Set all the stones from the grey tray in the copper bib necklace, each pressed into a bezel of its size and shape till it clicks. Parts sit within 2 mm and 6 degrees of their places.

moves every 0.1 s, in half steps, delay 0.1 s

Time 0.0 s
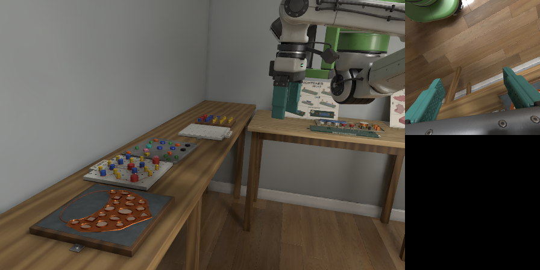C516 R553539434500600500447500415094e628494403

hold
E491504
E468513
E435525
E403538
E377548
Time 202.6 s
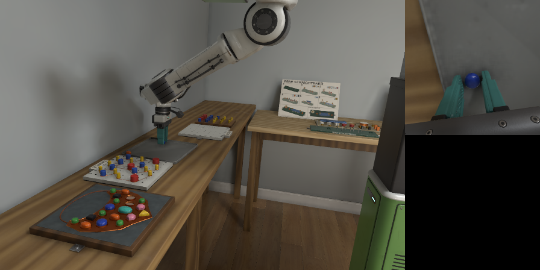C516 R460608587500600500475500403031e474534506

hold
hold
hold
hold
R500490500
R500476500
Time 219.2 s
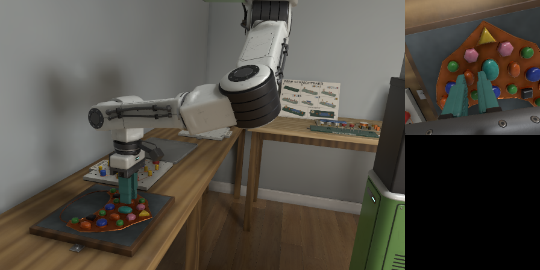C516 R457601433500600498473498404019e524522389

R500516497
R502516501
R502518501
R500518500500500500500
hold
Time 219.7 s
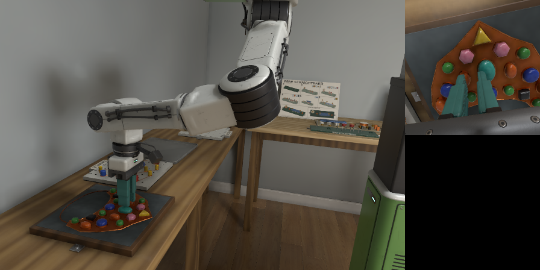C516 R457602432499600497473497404019e524523389

hold
R502498501501500498540
R503476500504500498540
R504452495503500500540
R508434488502500501540
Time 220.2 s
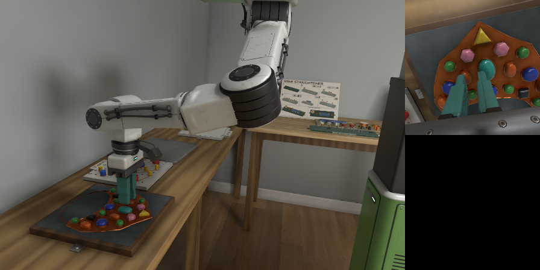C516 R457599432500600500473500404020e524522389

R512424484500500500540
R513416479500500500540e516450479
R514414478500500500540e518446479
R515416476500500500540e521448482
R517422475500500500535
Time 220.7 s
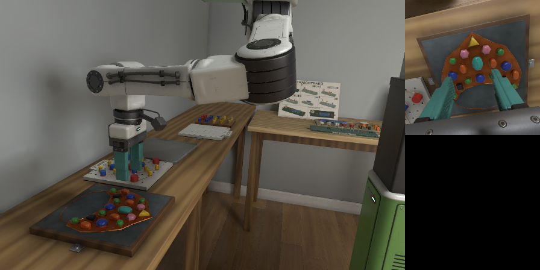C516 R460578427500600500473500404064e529511384

R517430475
R515448476
R513466479
R508484488
R503494497
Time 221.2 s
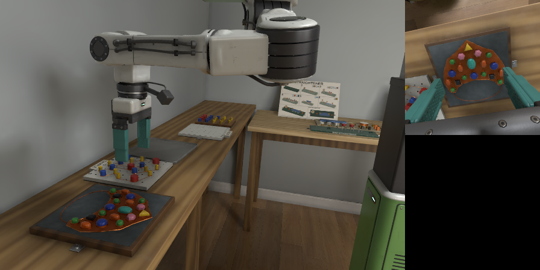C516 R464563421500600500473500404094e536502381

hold
hold
hold
hold
hold
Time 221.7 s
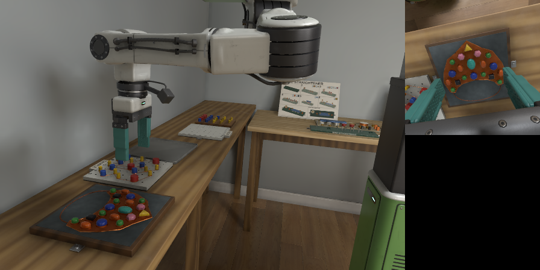C516 R464563421500600500473500404094e536501381

hold
hold
hold
hold
hold
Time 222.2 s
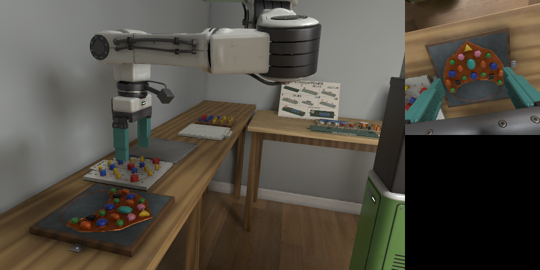C516 R464563421500600500473500404094e536501381

done
